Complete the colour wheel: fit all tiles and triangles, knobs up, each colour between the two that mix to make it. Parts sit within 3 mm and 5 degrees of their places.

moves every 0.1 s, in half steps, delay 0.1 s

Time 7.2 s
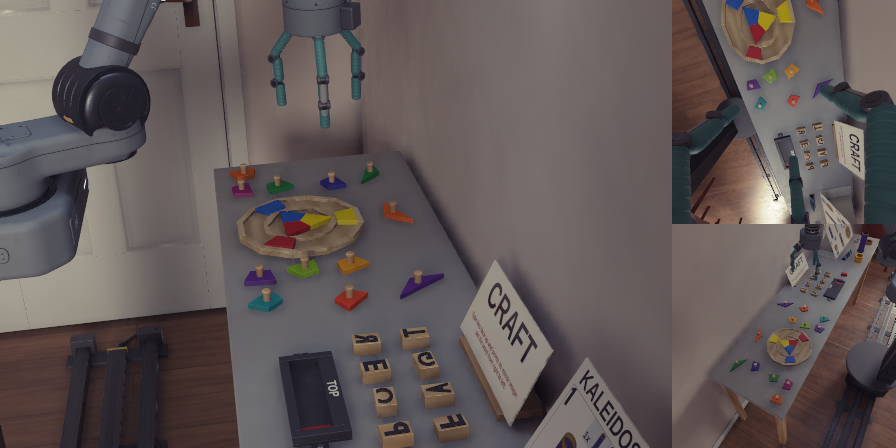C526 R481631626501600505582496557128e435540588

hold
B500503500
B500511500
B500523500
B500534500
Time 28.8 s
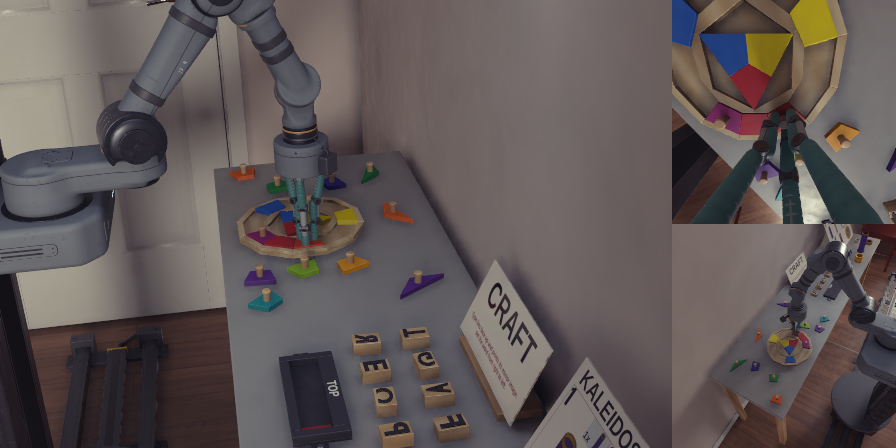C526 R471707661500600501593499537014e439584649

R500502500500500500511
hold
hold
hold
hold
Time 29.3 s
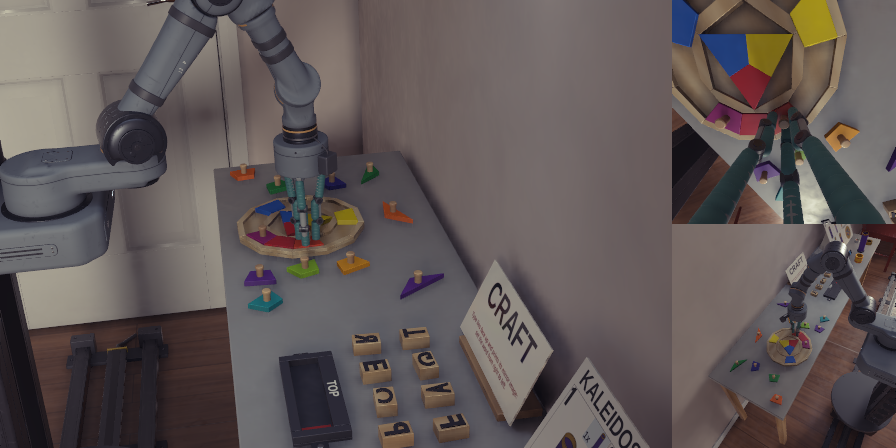C526 R471707661501600501593499537024e439584650

hold
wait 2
R500482500500500500505
R501462498500498500500
R510456489500496500500
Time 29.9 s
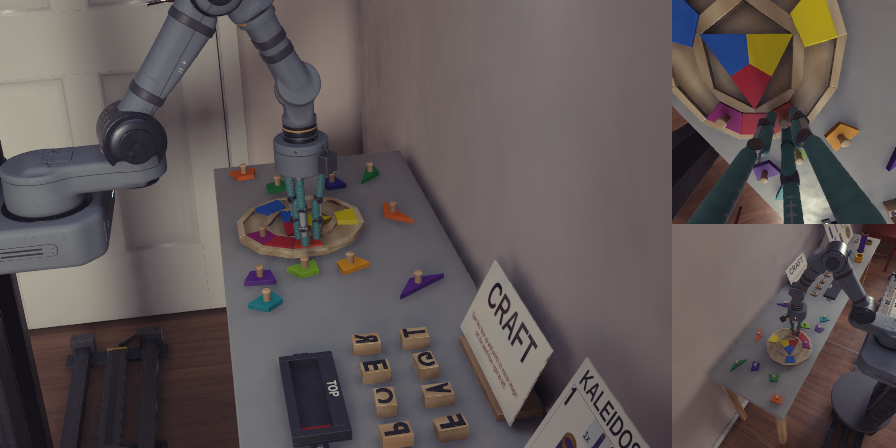C526 R471705661500600501593499537025e438584649

R523464476500494500500
R546478456500492500500
R566492439499492502500
R570502432499492502500
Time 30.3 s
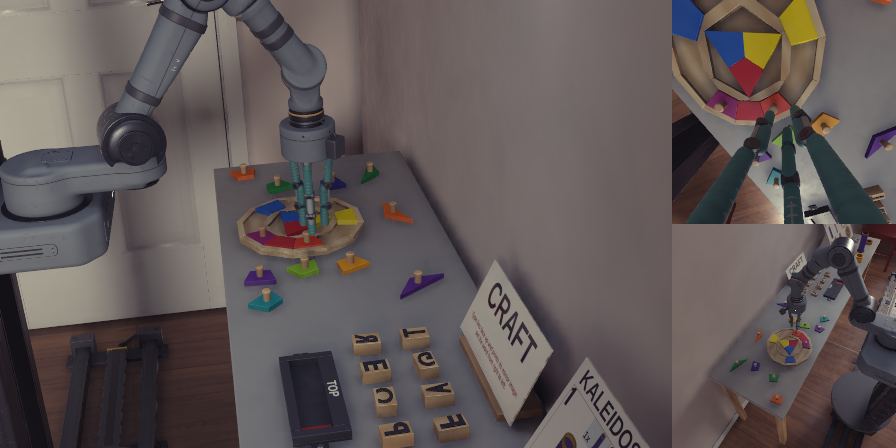C526 R476697656501600501591499541030e436581644

R563506440500494500500
R546506456
R527506473499498497500
R513508488
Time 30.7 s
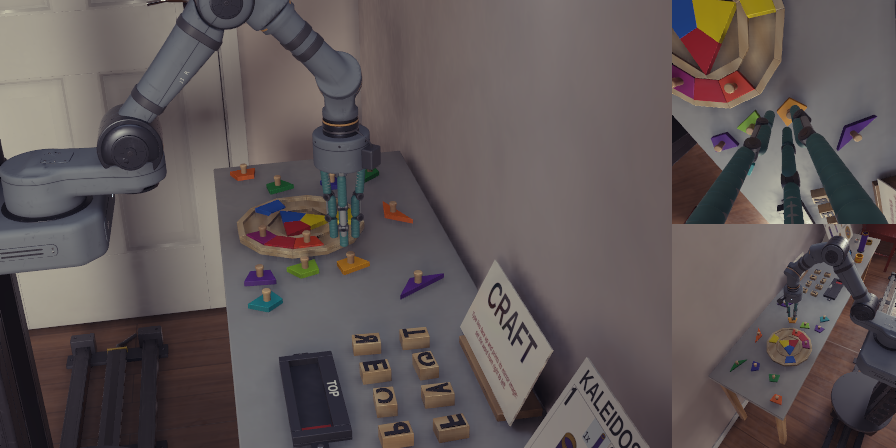C526 R489698644500600501589500545030e445587636

R504510497
R500508500500500500500
hold
hold
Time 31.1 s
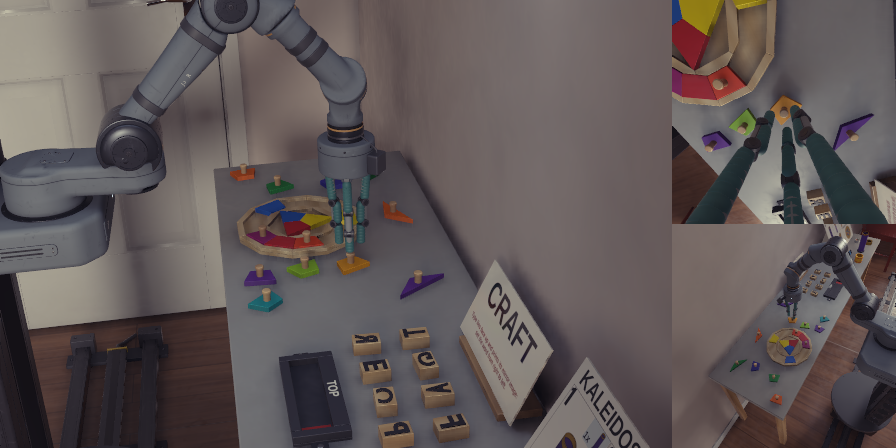C526 R491700642500600501589500546030e446588636

hold
R499512502
R499526502500500500493
R499534502
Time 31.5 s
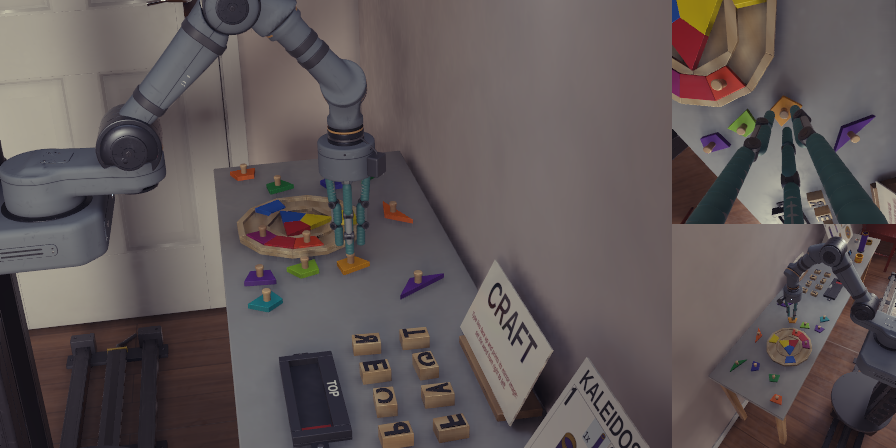C526 R491702642500600501589500546030e447588636

R500534500
R500528500
R500520500
hold
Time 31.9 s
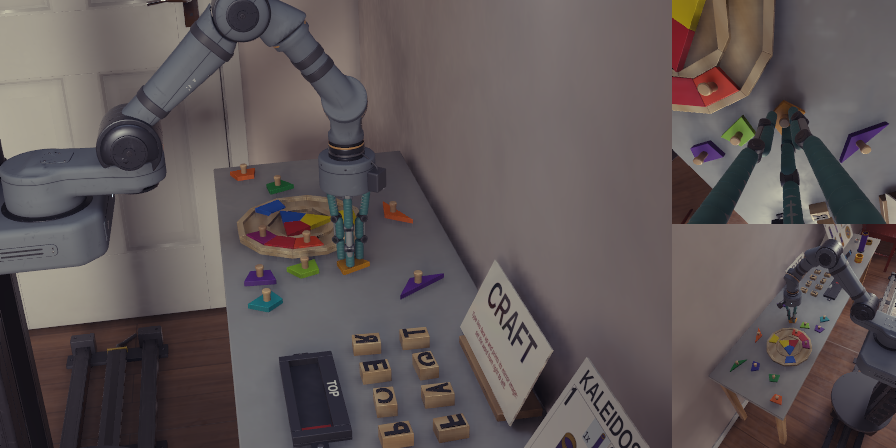C526 R491709642500600501589500546023e451592637

hold
hold
R500502500500500500490
R500502500500500500490
R500502500500500500490
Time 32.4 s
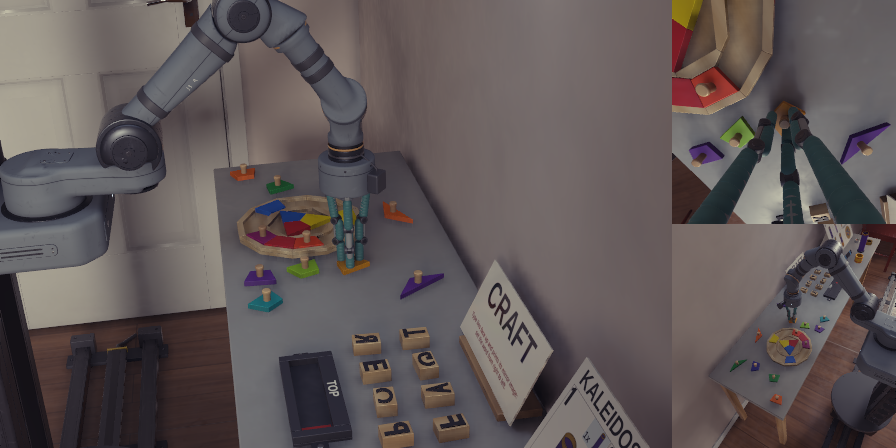C526 R491709642500600500589499546022e451592637

R500502500500500500483
hold
hold
hold
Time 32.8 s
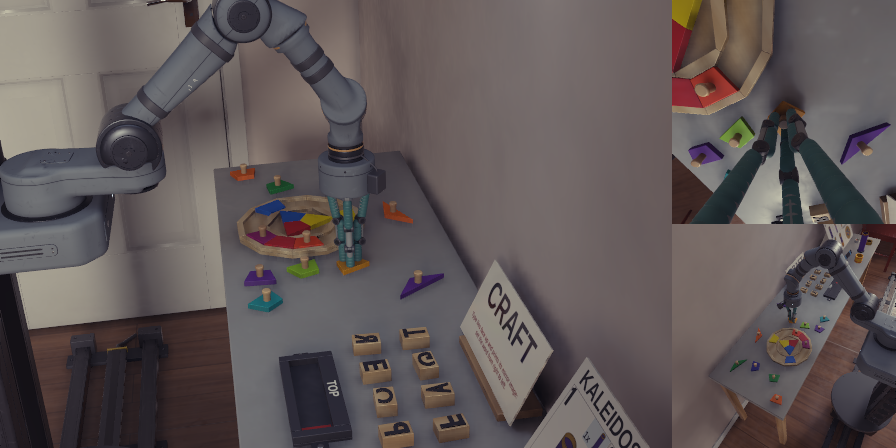C526 R491709642500600500589499546014e451592637

hold
R500480500500494500500
R501460503500484500500
R500448518500470500500
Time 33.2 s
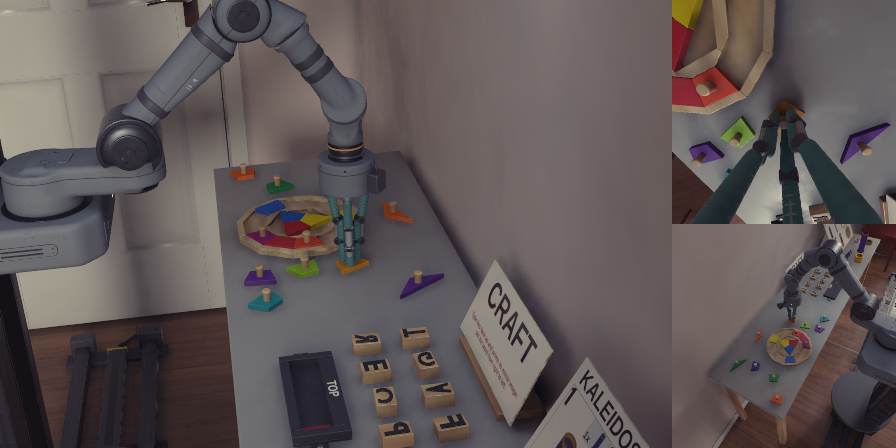C526 R491708642500600500588500547014e450591637

R498450539500460500500
R496462576500452500500
R494474606500448500500e489500553
R495490618500452500500e496510561
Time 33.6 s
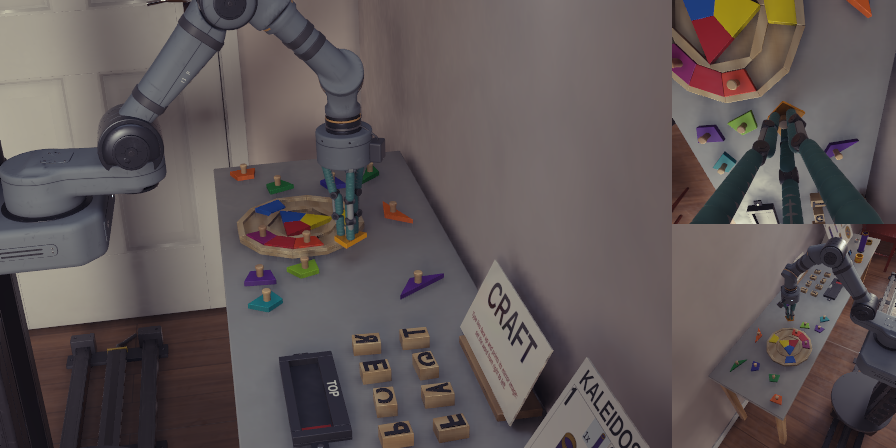C526 R490697651501600501571499570014e444587640

R496502607500460500500
R497504577502472501500
R497502546502482501500
R499504520
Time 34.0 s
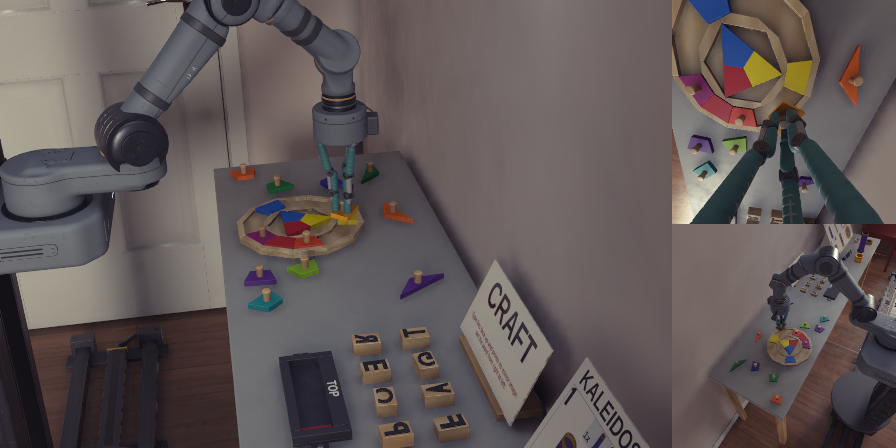C526 R489696675500600500546500589014e444590654

R500508504
R500508500501500498500
R501506498
R500504500
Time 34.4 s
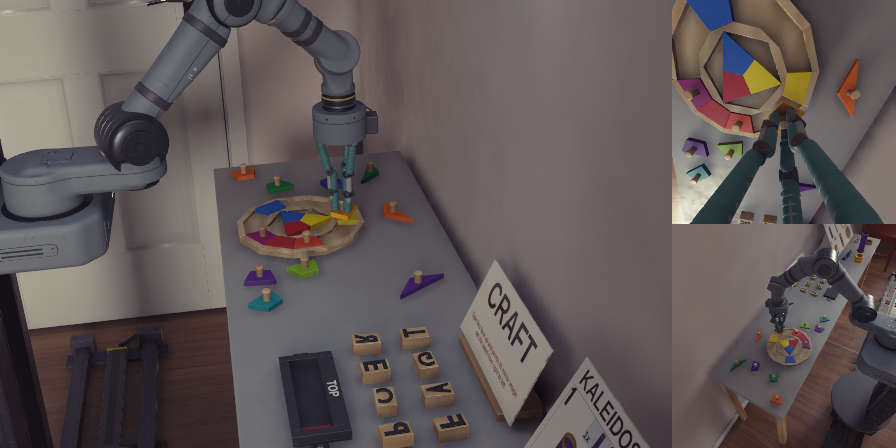C526 R488698676500600501544499590014e444590655

hold
hold
hold
R498512499
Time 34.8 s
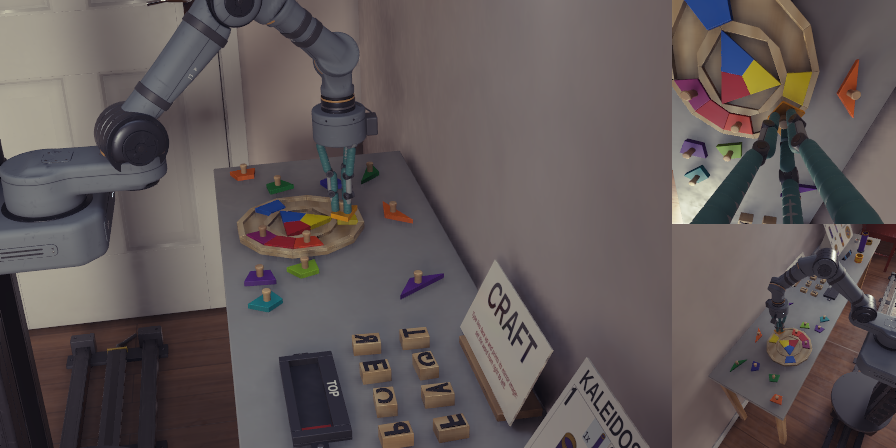C526 R488698676501600501544499590014e444591655

R498524499500502500500
R500526500
R500522500
R500518500
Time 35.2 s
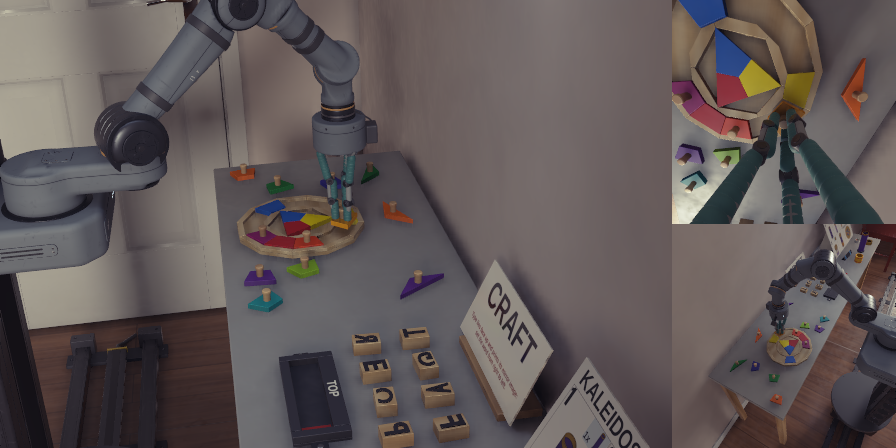C526 R488703676501600501545499589014e446592655

R500516500
R500514500
R500514500
hold
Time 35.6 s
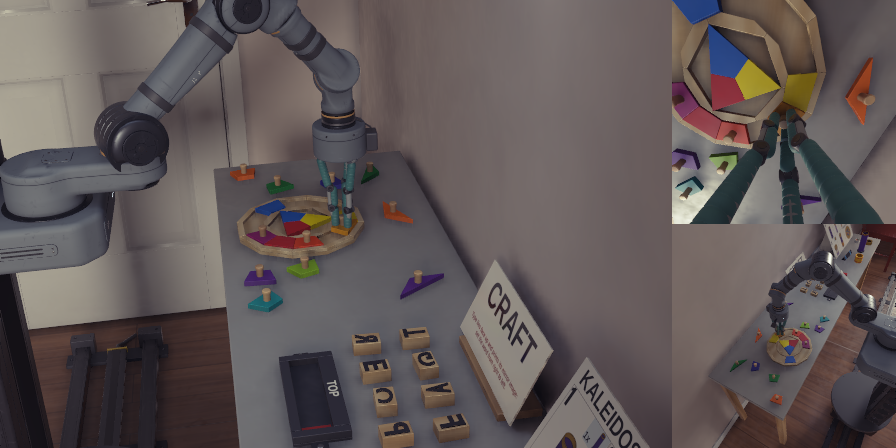C526 R488706676501600501545499589014e447594656

hold
hold
R500502500500500500511
hold
hold
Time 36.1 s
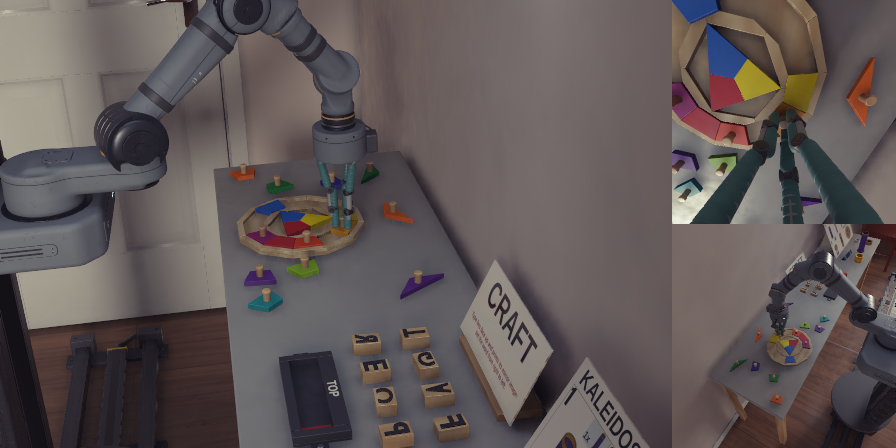C526 R488707676501600501545499589015e448594656

hold
hold
hold
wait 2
R498482499500500500505
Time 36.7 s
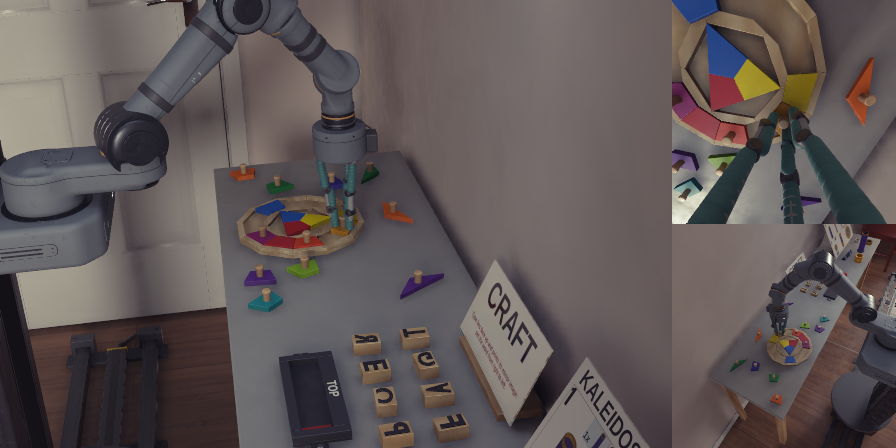C526 R488707676501600501545499589024e448594656

R499462497
R506456487500502500500
R515464474499504502500
R532476449499506502500
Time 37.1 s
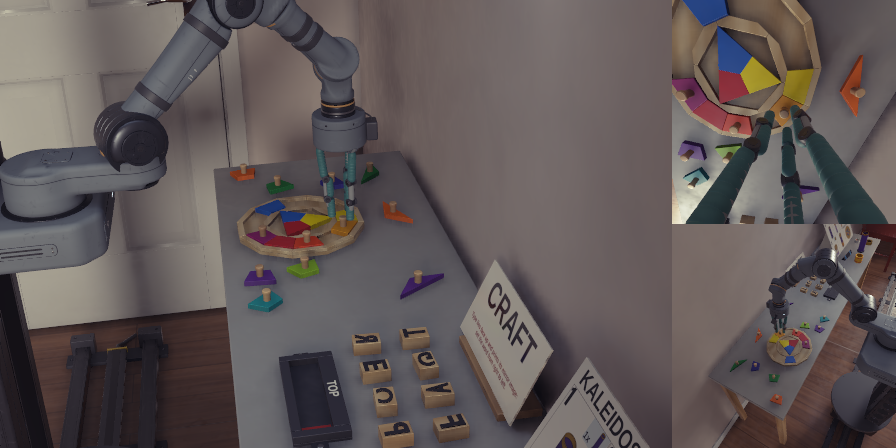C526 R489699674501600501546499589030e445591654

R545488424
R550494409500504500500
R555494404500506500500
R556496405
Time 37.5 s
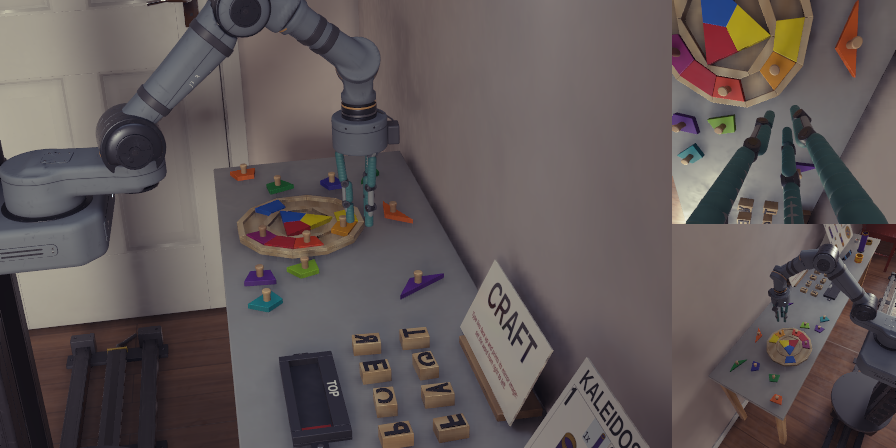C526 R499696657500600500549500587030e449592645

R555502404500504500500
R555504402500506500500
R555506404
R550508413501504498500
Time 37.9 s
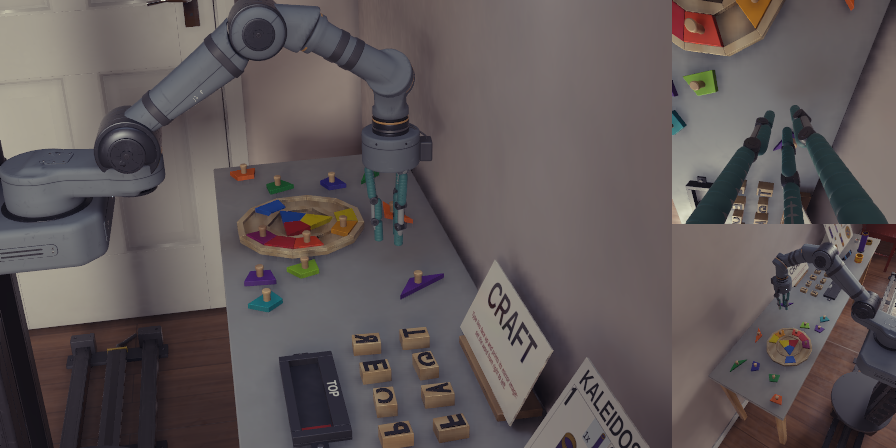C526 R511696637499600501552500585030e456599633

R541508427499504497500
R530506448
R520508470498502499500
R510510485
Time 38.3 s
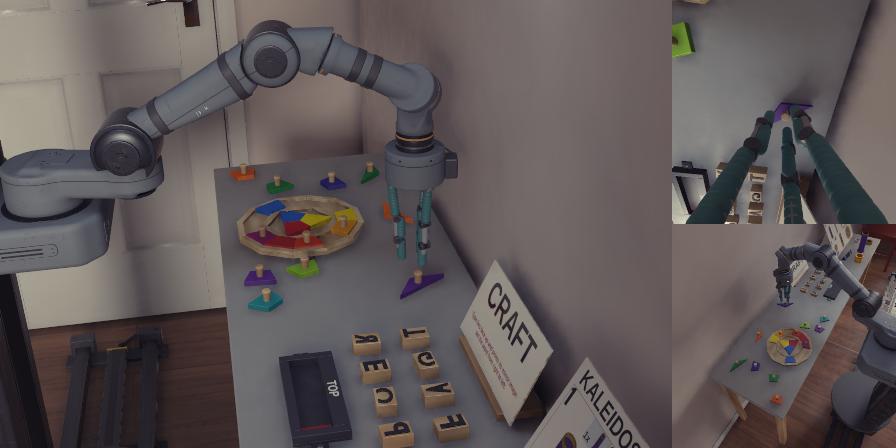C526 R519698623500600501554499584030e462607624

R504510497
R500506500
R499504502
hold
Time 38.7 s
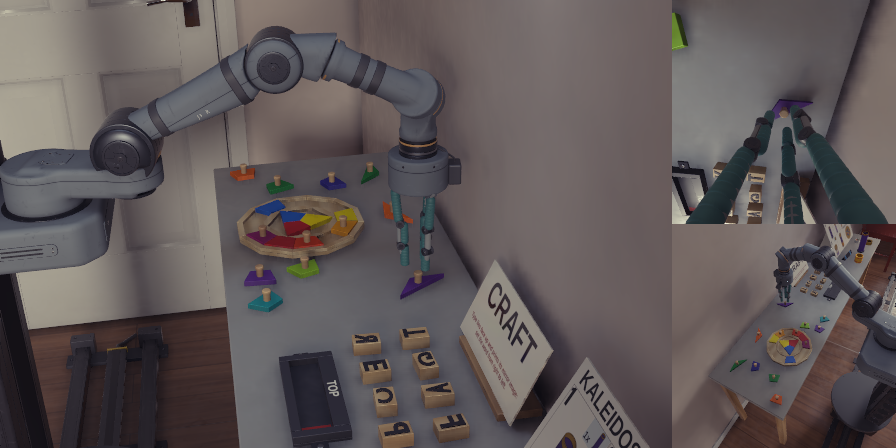C526 R520700621500600500554500584030e463609623

hold
hold
R500512500
R500526500500500500493
R500534500
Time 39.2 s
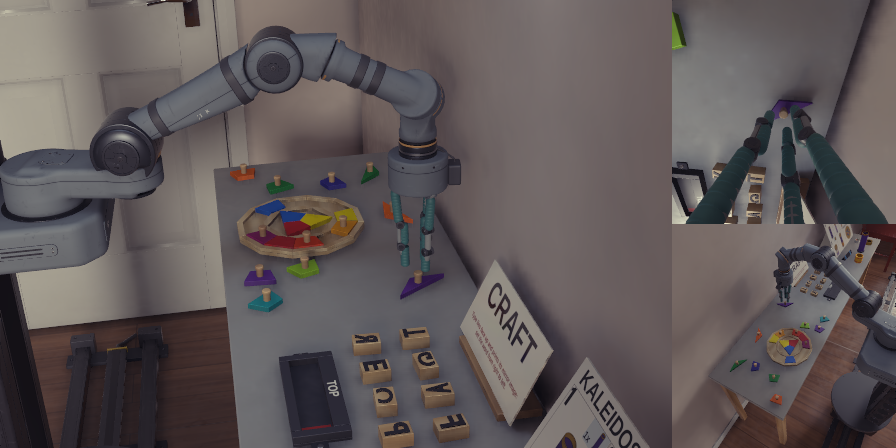C526 R520701621500600500554500584030e464609623

R502534501
R500528500
R500520500
hold
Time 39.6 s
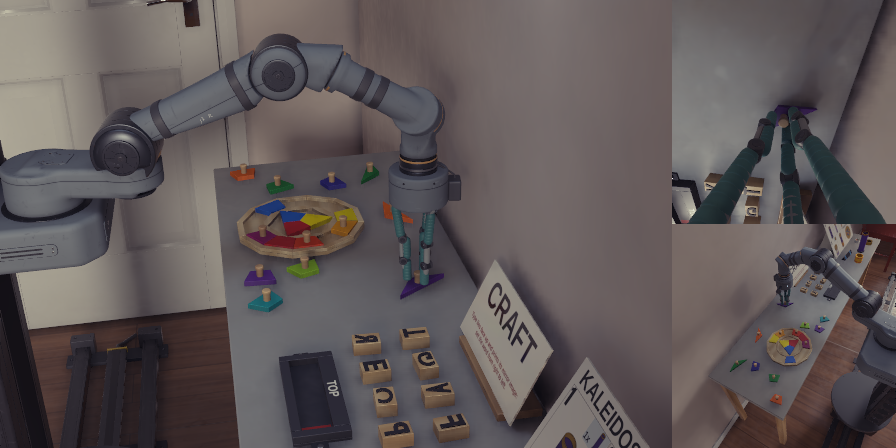C526 R520708622500600500554500584023e465613623

hold
R500504500
R500504500500500500490
R500504500500500500490
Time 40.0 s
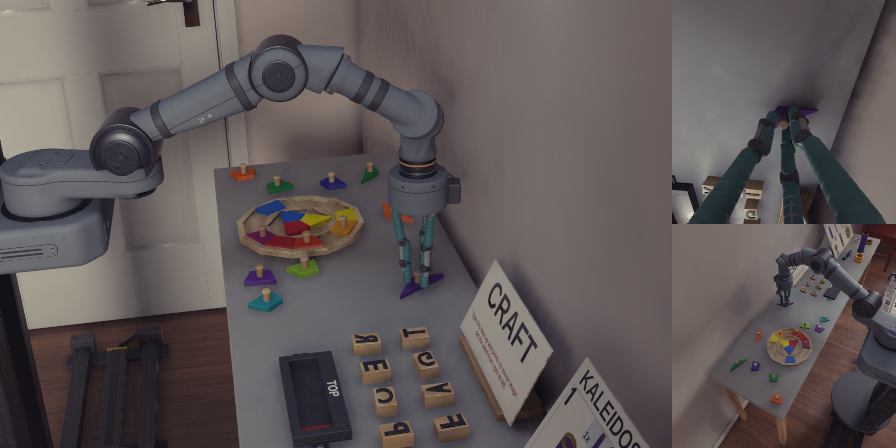C526 R520709622500600501554499584023e465613623

R500504500500500500490
R501504498500500500491
R501502498500500500485
hold
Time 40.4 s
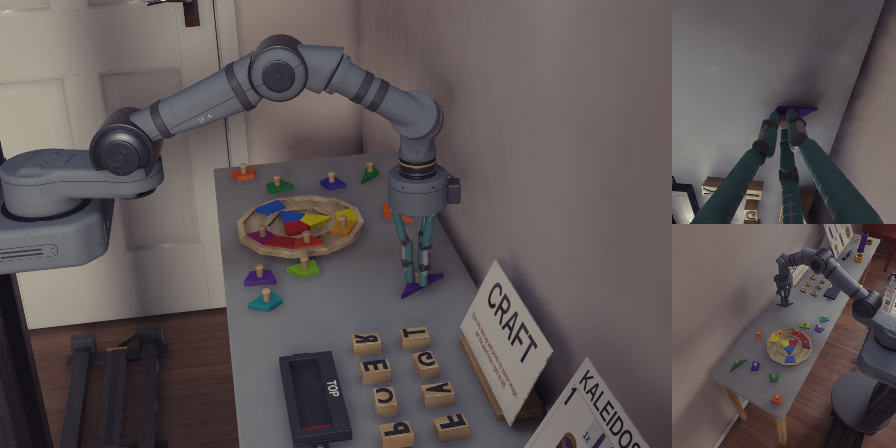C526 R520709622501600501554499584014e465613623

hold
hold
R500482500500494500500
R497460501500488500500
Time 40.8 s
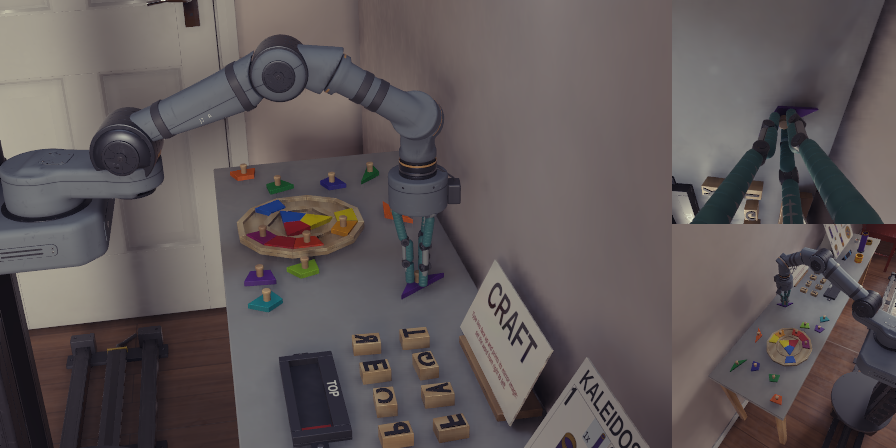C526 R520708621501600501553499585014e465612623

R487448512500480500500
R474450525499470502500
R450460551499464502500
R426472572499464502500
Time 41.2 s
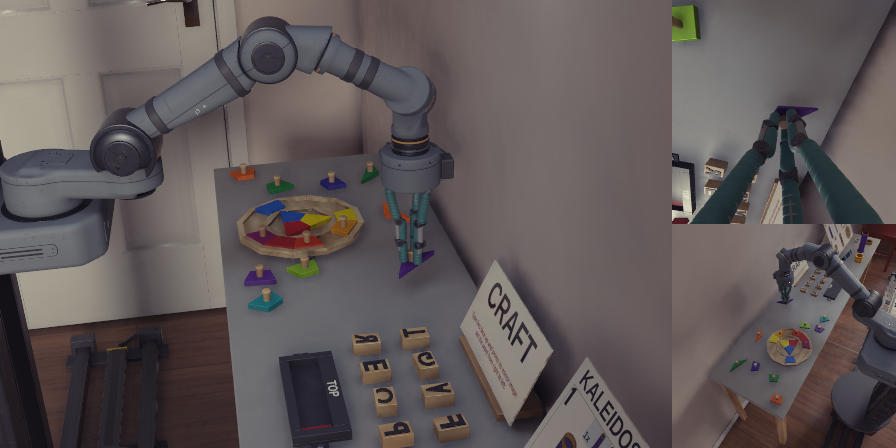C526 R516698625501600500538499593014e461605624

R411482585500462500500
R405490591501462503500
R403496590501462503500
R405500591501462503500
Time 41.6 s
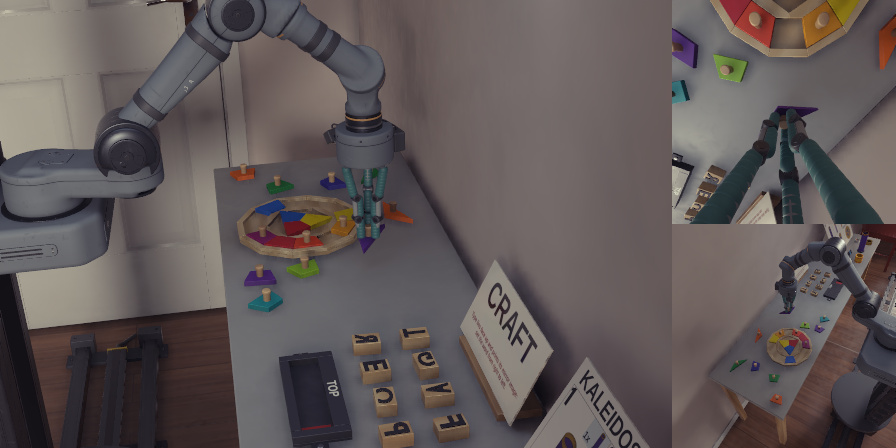C526 R497695644501600500510499599014e449591633

R404500593501462503500
R405502591499462502500
R406504590499464502500e452482543
R406506590501464503500
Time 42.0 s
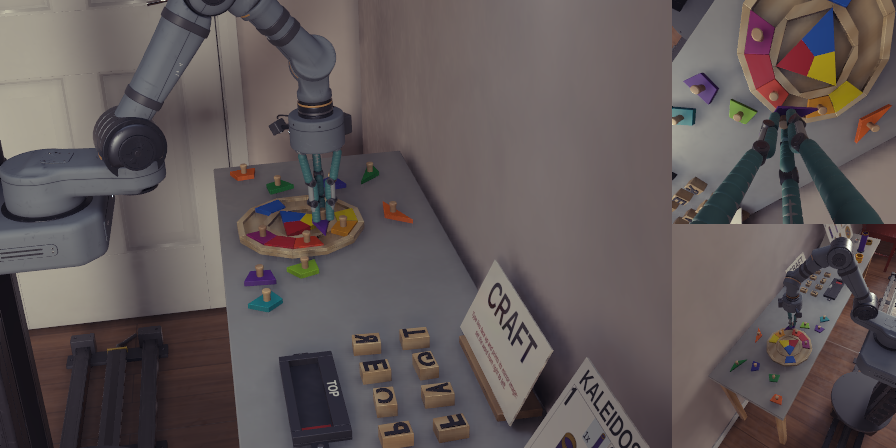C526 R473695666502600500478500598014e434582646

R415506581501466503500
R428506569501472503500
R449504548501480503500
R470502530502488501500
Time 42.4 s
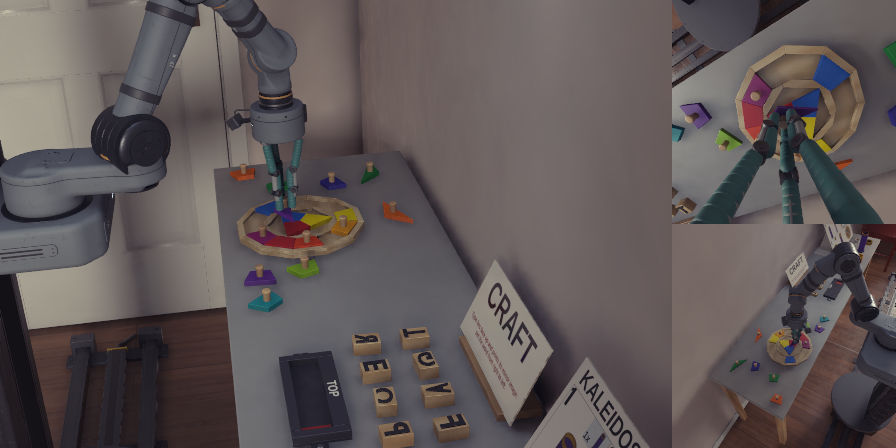C526 R458696680501600500459500591014e427580653

R487504513502494501500
R496508503
R502508501
R503506499
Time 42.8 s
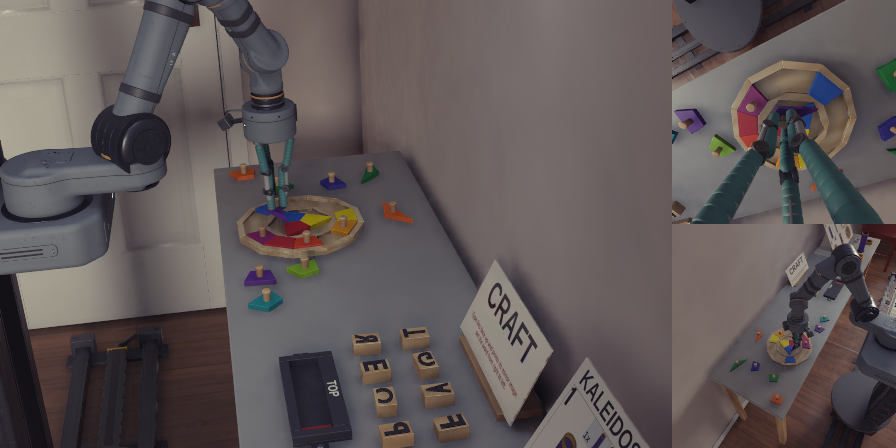C526 R456698682500600501455499589014e426580655

hold
R500502500
hold
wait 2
R498512499500504500500
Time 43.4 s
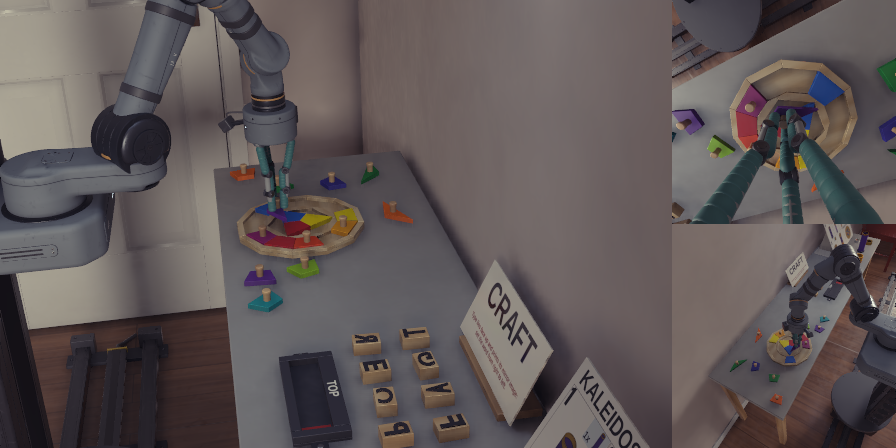C526 R456698683500600501455499589014e426580656

R498522499500506500500
R500526500
R500522500
R498518499
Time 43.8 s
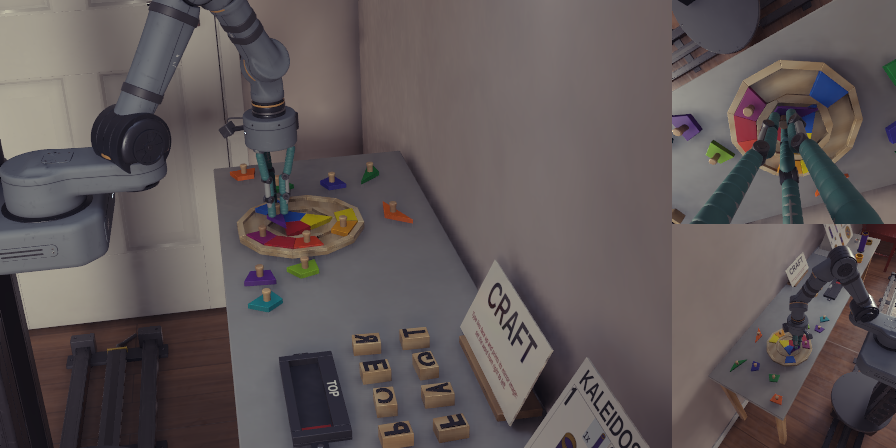C526 R456702683500600501458499591014e428582658

R498516499
R500514500
R500512500
R500510500
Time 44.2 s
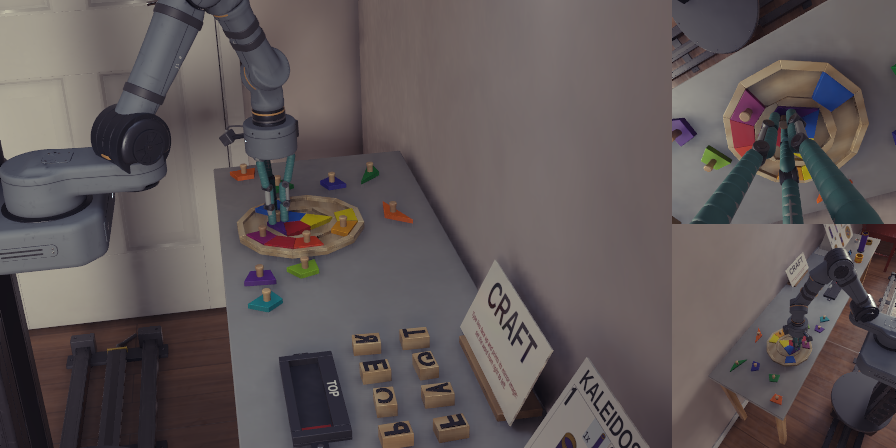C526 R456706683500600501458499591014e430584659

hold
hold
R500500500500500500511
hold
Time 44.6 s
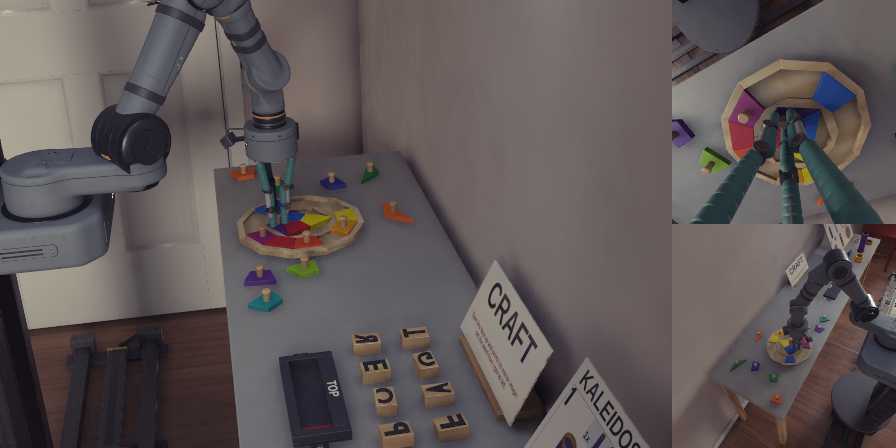C526 R456707682500600501458499591014e431584660

hold
hold
hold
R500502500
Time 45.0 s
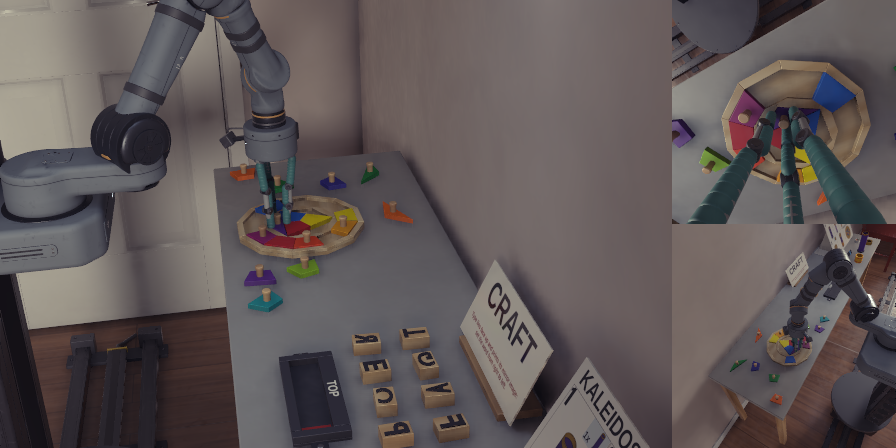C526 R456707683501600501458499591024e431584660

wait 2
R500482500500502500505
R502460501
R509454513500504500500
R518464531
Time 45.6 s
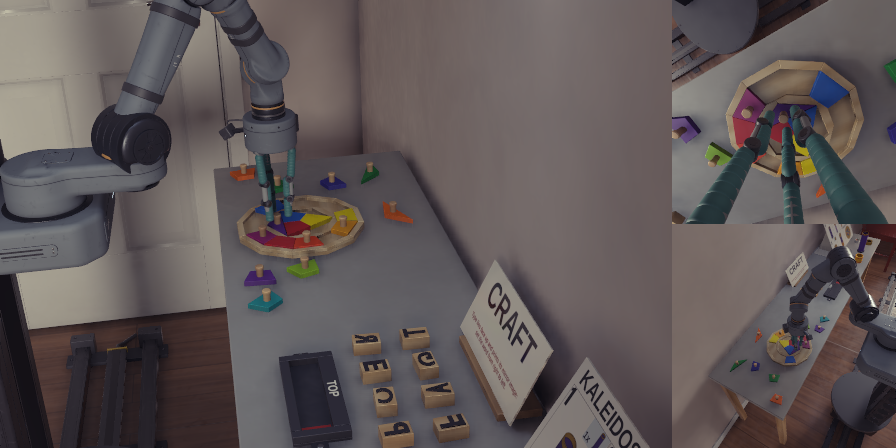C526 R456701683501600501459499591030e428582658

R535478564499506502500
R548488591499508502500
R557494609498508499500
R562498614499506497500
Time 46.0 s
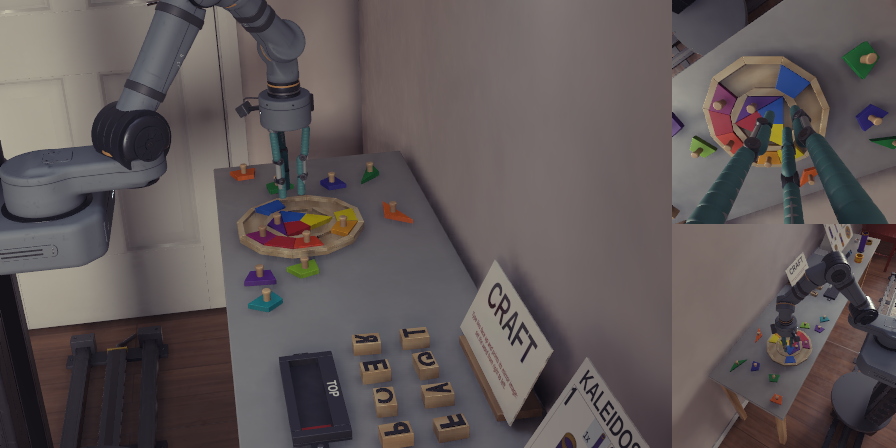C526 R464696698499600500463499593030e430584664

R564502614501506498500
R564506614501506498500
R557508605501506498500
R548510591502506496500
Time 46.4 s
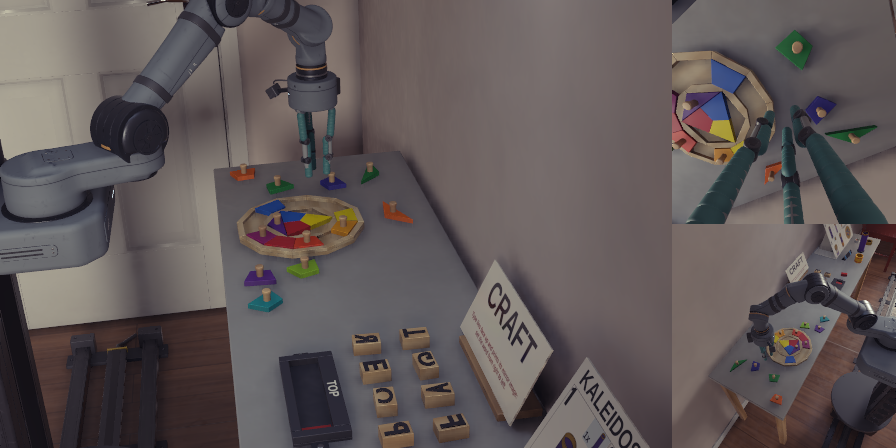C526 R477697723499600499468500595030e438598683

R536508563
R523508538
R513508518
R505510507503500499500
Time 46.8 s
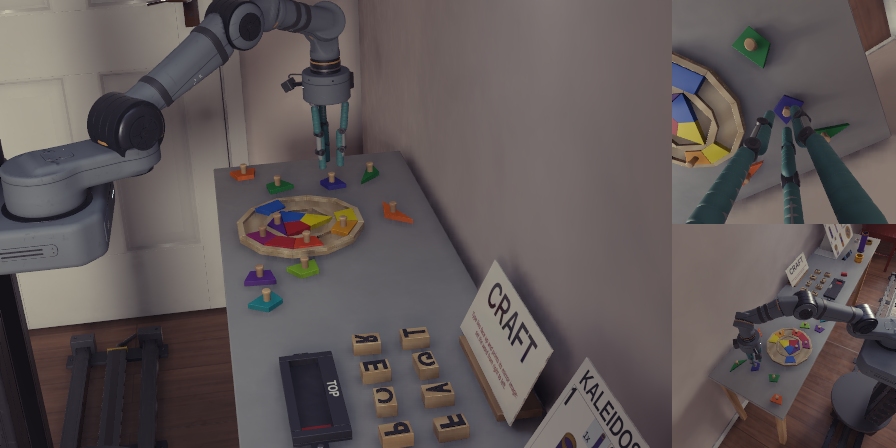C526 R483699735500600500470500595030e441612694

R502508501
hold
R500502500
hold
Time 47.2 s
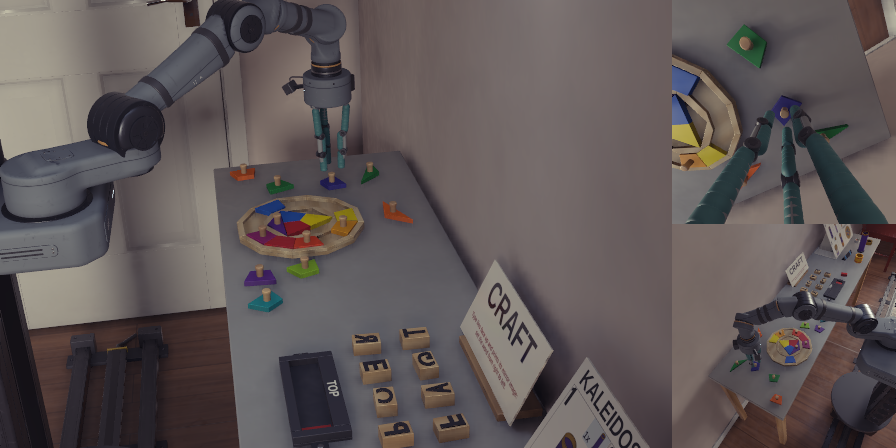C526 R483700735500600501470499595030e442613695

hold
hold
R502510501
R501524503500500500493
R501532503
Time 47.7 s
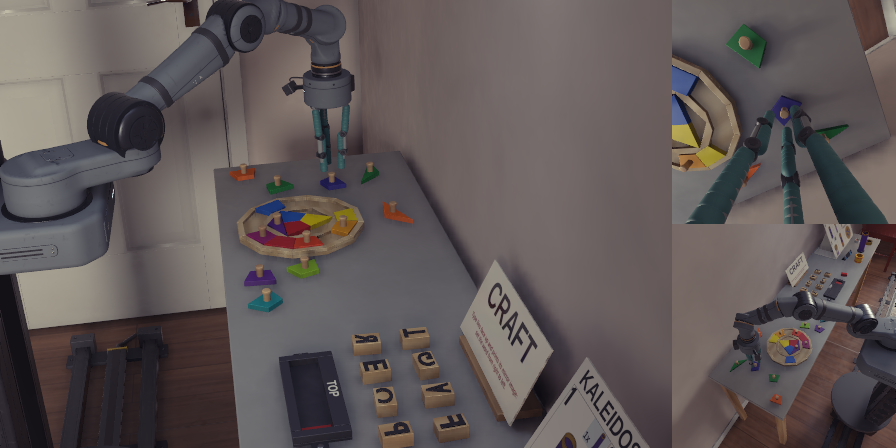C526 R483701735500600501470499595030e442614695

R502534501
R501528498
R500520500
hold
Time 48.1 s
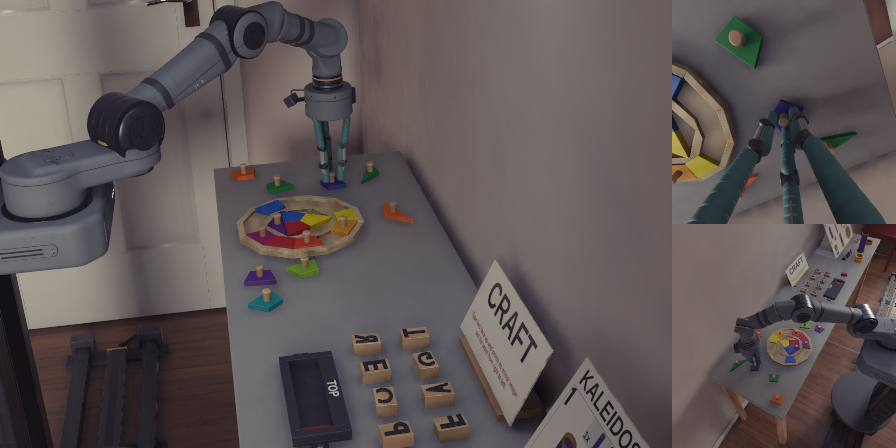C526 R483708735500600501470499595022e443617695

hold
R497502501500500500490
R497502501500500500490
R500504500500500500490
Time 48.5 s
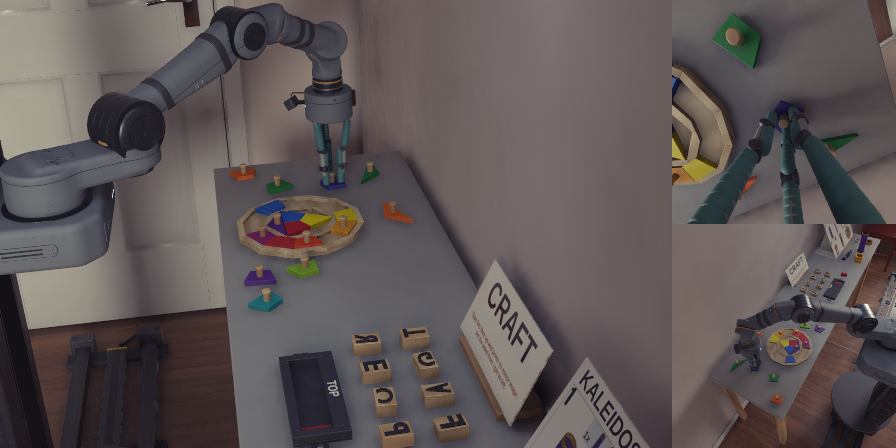C526 R483709735500600501470499595022e443617695

R502502501500500500482
hold
hold
hold
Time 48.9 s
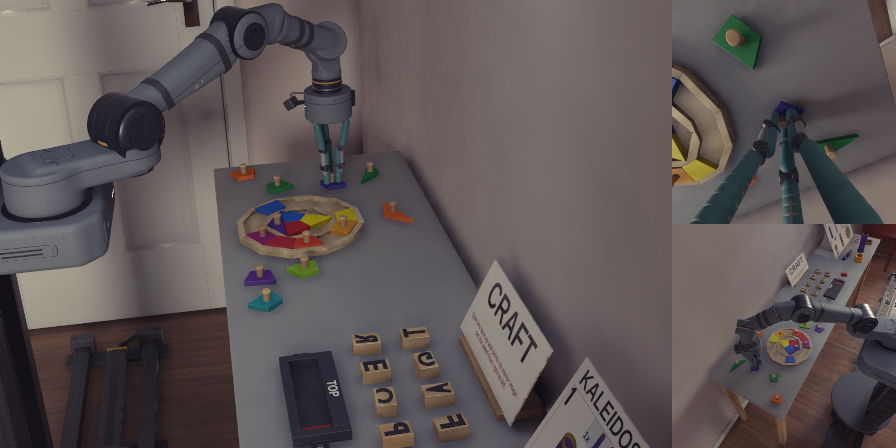C526 R483709736500600501470499595014e443617696

hold
hold
hold
R500480500500488500500
R499458497500472500500
